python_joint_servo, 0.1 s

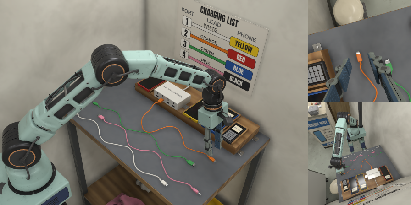R joints 28 46 0 71 -10 59 68, 570 -332 927, 1 -17 -99, -100 2 -1, 40. Torso joints 326. Base. Camera -196 -740 1843, 56 52 -65, 69 -72 2
arm.servo_j([0.484, 0.796, -0.003, 1.239, -0.172, 1.028, 1.188])
arm.gripper.move(0.040)
torso.move(0.326)
base.move(0.000, 0.000, 0.000)

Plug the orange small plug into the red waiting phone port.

arm.servo_j([0.480, 0.802, -0.005, 1.243, -0.173, 1.018, 1.192])
